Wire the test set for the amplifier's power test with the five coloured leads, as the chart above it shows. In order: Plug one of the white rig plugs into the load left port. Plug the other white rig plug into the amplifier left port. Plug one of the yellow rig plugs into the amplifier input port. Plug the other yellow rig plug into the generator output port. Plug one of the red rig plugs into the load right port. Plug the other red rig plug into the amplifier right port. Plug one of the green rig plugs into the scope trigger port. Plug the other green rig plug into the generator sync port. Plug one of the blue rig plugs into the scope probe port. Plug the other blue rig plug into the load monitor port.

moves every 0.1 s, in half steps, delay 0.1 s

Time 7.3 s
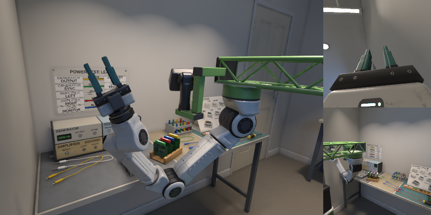C514 R454499363462408487416540462036e508619410

R518458463536494510500
R516468457541496511500
R510482455546498507500
R502498451551502503500
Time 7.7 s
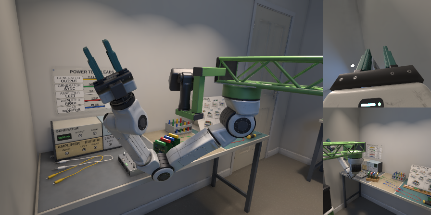C514 R457491355470413461414542470036e497609421

R493518454557506502500
R480542462560510497500e476420607
R465568475562516492500e488418612
R449590490565522487500e499412615
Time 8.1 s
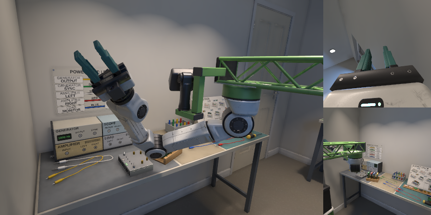C514 R454497346467435431414550494036e490594441

R434608516566526484500e512410617
R423624544565532480500e524408616
R417638573563538475500e536410612
R416644604560542471500e546410603
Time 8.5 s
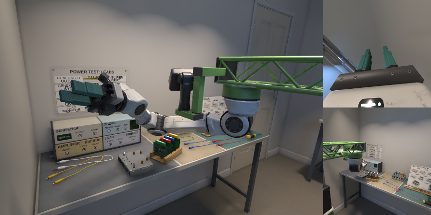C514 R440521351445477420424553537036e492577465

R421644634557544473500e555414594
R431640661554548471500e562416590
R447630679550550470500e565418577
R463618691546550472500e567420563
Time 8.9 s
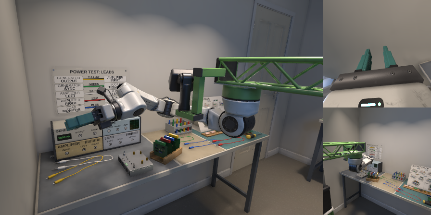C514 R423552381421520443454542578036e504559486

R480604698542550473500e569428557
R498592695536548475500e566436545
R513570682533544478500e561440536
R523560666529540479500e554452528
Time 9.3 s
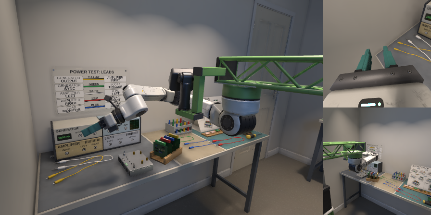C514 R420573423413547483492521597036e518545499

R527544644524536482500e546458520
R530532620519530486500e537462512
R528524592514524490500e530472510
R521516563510516493500e518484505
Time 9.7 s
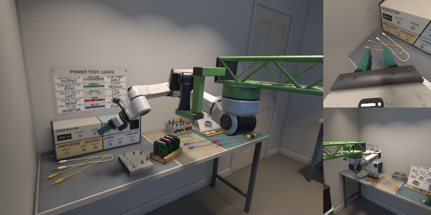C514 R425583453419557512518504598036e529536504

R512506534505510496500e509490502
R506502513501504498500
hold
hold
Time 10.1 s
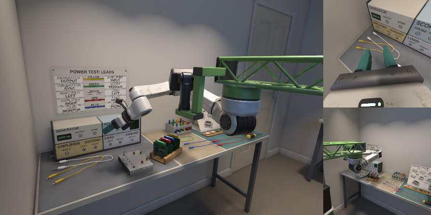C514 R428584460421559519524500597036e532533505

hold
hold
hold
R499500496
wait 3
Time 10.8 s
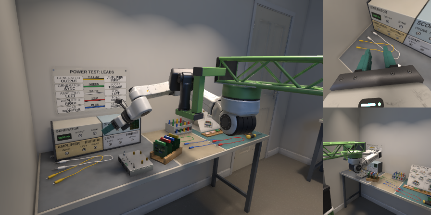C514 R428584459422559519524500597036e532533505

B501504498
B504515493
B508530487
B511542482
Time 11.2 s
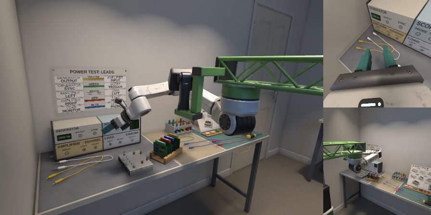C514 R426584460422559520525500597036e531533504

B513548479
B514548479
B513543481
B509533485
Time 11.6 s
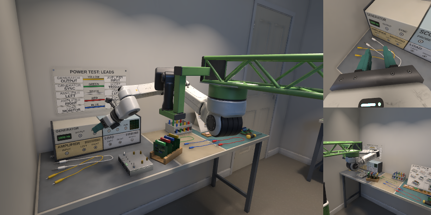C514 R413584464423559525531500595036e520533502

B505519491
hold
hold
hold
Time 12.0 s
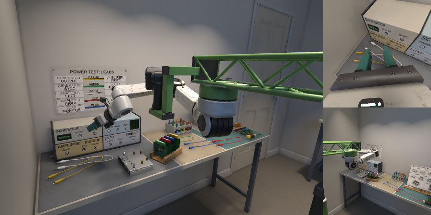C514 R407584467424559527533500594036e516533501

hold
hold
hold
R486512496499494498500
R468530491498486494500
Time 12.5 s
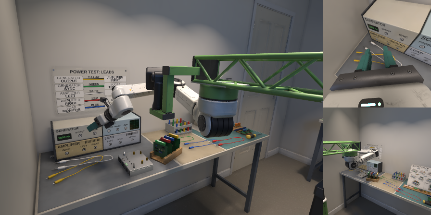C514 R407584466424559527533500594036e516533501

R443556484497476489500
R422574477498466486500
R408586473497460484500
R404590472497458484500
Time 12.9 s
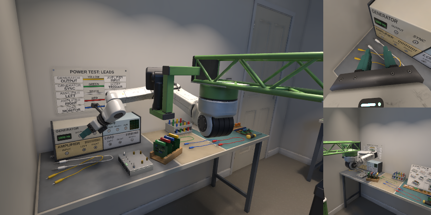C514 R396595463425565513518500598036e508540499

R404592472499458484500
R408590473502460485500
R429580478500468487500
R452570485502478491500
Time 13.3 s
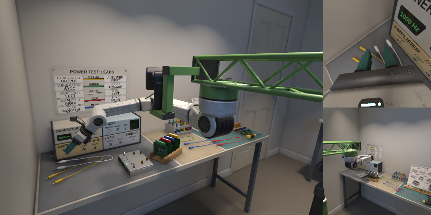C514 R376614457433574492488500599036e491556490

R475548493501488498500
R493530496
R500514500
R500510500500500500500
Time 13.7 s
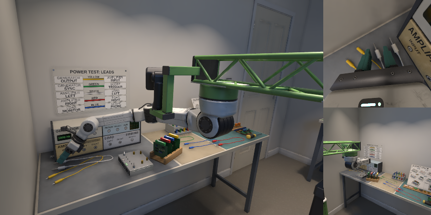C514 R369626455437577485477500597036e485567484

hold
hold
hold
hold
hold
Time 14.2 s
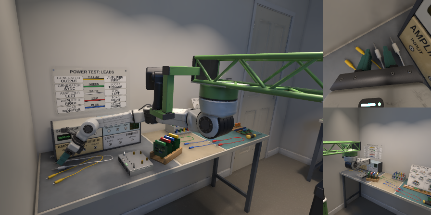C514 R369627455437577485477500597036e485568484

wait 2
R502510501500500500495
R502522501
R502534501
R500536500
R500530500
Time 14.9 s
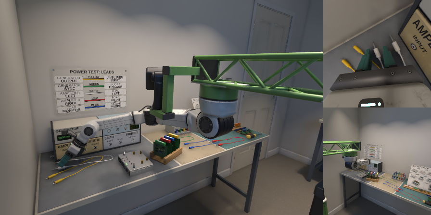C514 R370631456437577485477500597031e485570483

R500518500
hold
R502502499
hold
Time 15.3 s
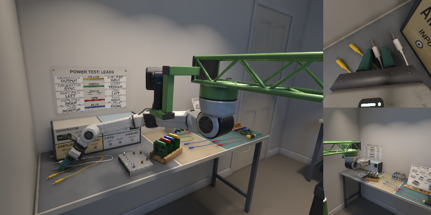C514 R370636456437576485477500597031e485573482

R502502499500500500469
hold
hold
hold
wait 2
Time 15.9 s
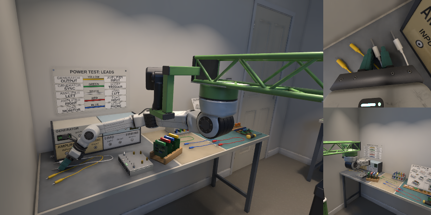C514 R370636455437576485477500597020e485573483

hold
hold
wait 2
R501490502
R503478503500502500500
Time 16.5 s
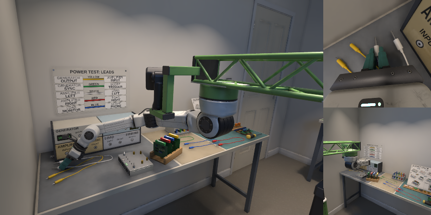C514 R370636455437576485477500597014e485573483

R515460508500510500500
R532450517500520500500
R557454535500534500500e542442544
R576464546499546498500e551446545
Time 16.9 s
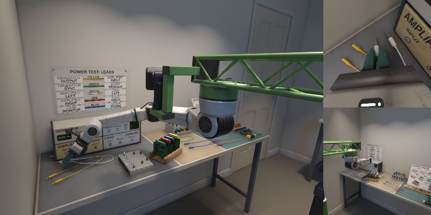C514 R375627459436576492488500599014e488565487

R589472555499556498500e555444544
R599476560499560498500
R605484565500564500500
R607492564502564499500
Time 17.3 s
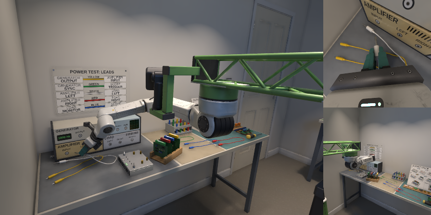C514 R394622471438576518528500596014e500554496

R608502561502564499500
R608508561499564498500e536480516
R600516562499560498500e526482511
R589520559499554498500
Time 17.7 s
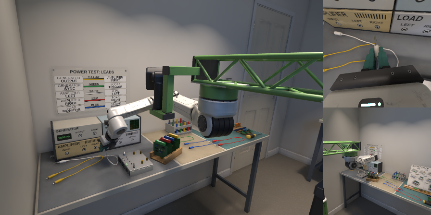C514 R417622484452576544568501574014e509550501

R558520556499542498500
R527520548501526498500
R503516537
R493510525500504500500
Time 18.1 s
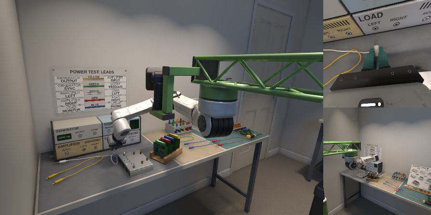C514 R427627496466576555584500554014e513551503

R492504515
R494500508
R497498505
hold
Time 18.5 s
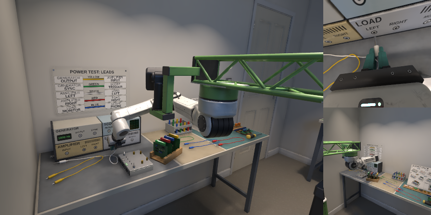C514 R425627499466576555585500553014e513552503

hold
hold
R495500506
R493500511
R491500513
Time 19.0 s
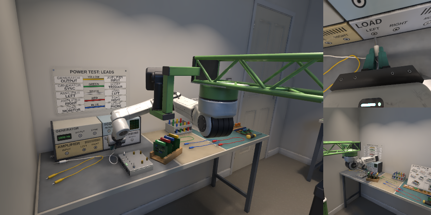C514 R424628500466576555585500553014e513553503

R493498511
R495498510
R494498508
hold
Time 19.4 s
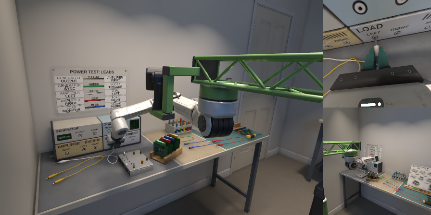C514 R423627502466576555585500553014e513553503

hold
hold
R495500510
R489500520
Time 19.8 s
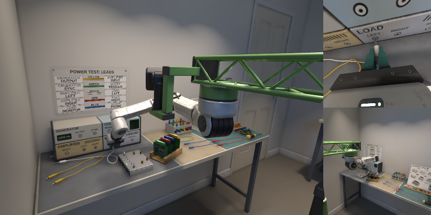C514 R422627503466576555585500553014e513553503

R487498525
R486498529
R486498531
R484498538
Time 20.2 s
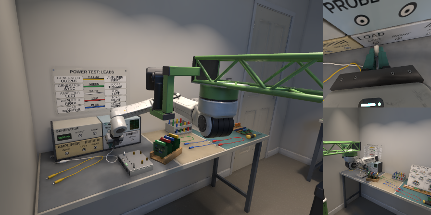C514 R420627506467578553585500553014e513553503

R487498533
hold
R494496521
hold
R493496519
R497498511
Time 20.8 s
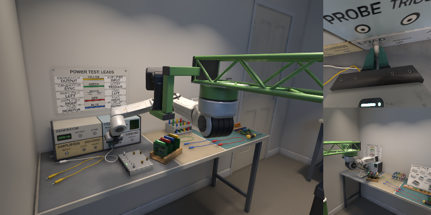C514 R419627508466578553584500554014e513554503

R499498502505500503510
R501498502
hold
hold
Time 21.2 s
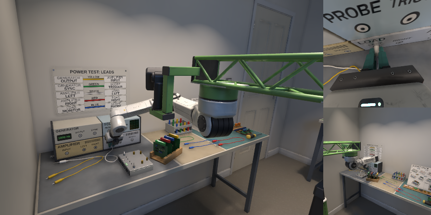C514 R419628508466577553584500554014e513554503

hold
hold
hold
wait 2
R499500498
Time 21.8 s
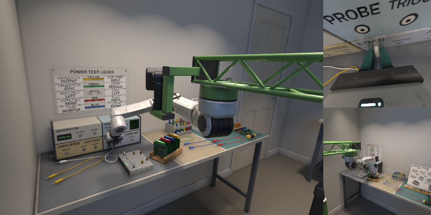C514 R419627508466577554584500554024e513554503

hold
hold
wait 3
R499500498
hold
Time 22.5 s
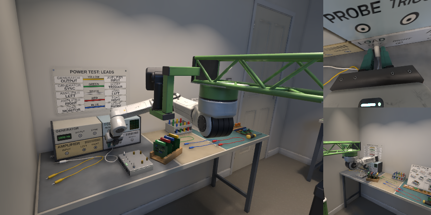C514 R419627508466577554584500554024e513554503

hold
hold
R504490493
R509478483
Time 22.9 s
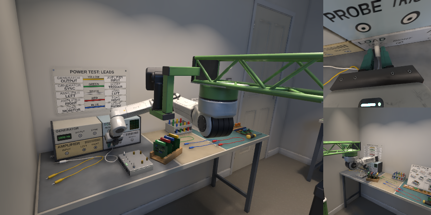C514 R419627508466577554584500554024e512554503

R509464462502494499500e502468499
R503456441504484499500e497460497
R486460412505468496500
R468468393509452495500
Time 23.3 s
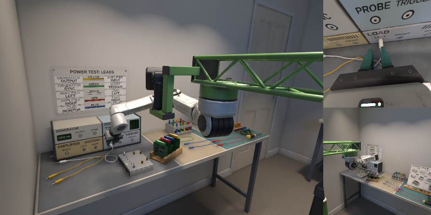C514 R420619495460576552577498564024e512546502

R448478382511442495500
R430482385511438497500
R410492402512436498500e445490469
R395498421513436500500
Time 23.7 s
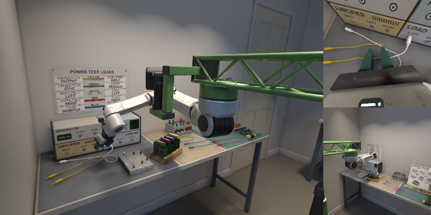C514 R408615473444574538547490588024e505544498

R381504450513436502500
R377510474511438503500
R393516497509446503500e461518474
R412516506507456504500e468516476
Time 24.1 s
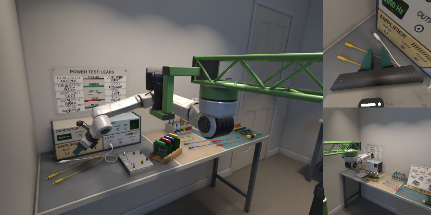C514 R384617463431571516504482598024e494546492

R422512513506462505500
R430520517506466505500
R440530522504470505500
R461530518503482503500
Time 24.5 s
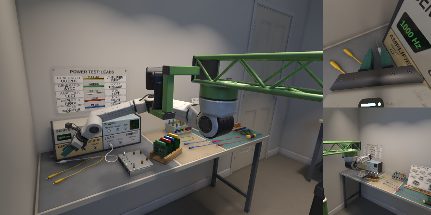C514 R367621465427569500478477595024e487553486

R484526515
R496516507
R501512504499500502500
R501506502
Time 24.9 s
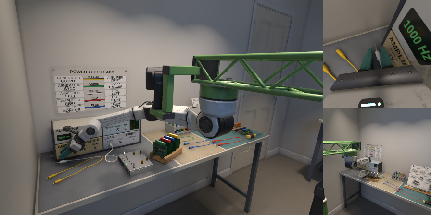C514 R364626467427568496473476593024e485563484

R501502502500500500500
hold
hold
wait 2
R501510502500504500500
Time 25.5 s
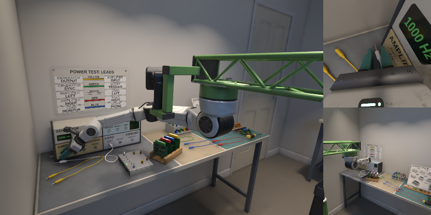C514 R364626468426568496473476593024e485564484

R501520504500506500500
R502528506500506500500
R500532508500506500500
R500528506
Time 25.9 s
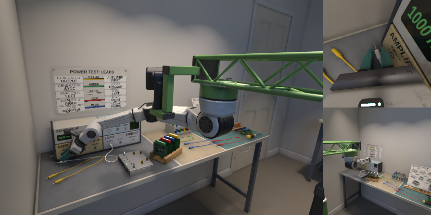C514 R364630468426568499476476594024e485565484

R499518504500502500500
R501508504
hold
R501502502500500500476
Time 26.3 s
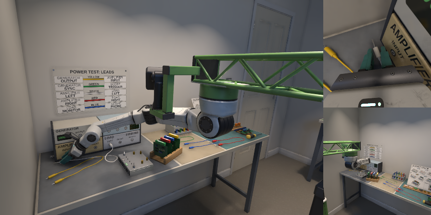C514 R364634469426567500478476594024e484567483

hold
hold
hold
hold
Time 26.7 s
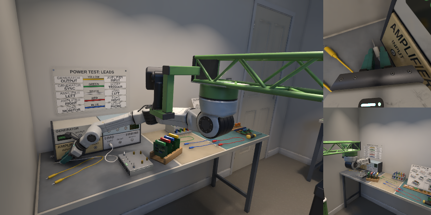C514 R364634469426567500478476594016e484568483

hold
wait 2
R499488498
R501474498500502500500
R509452495494510500500
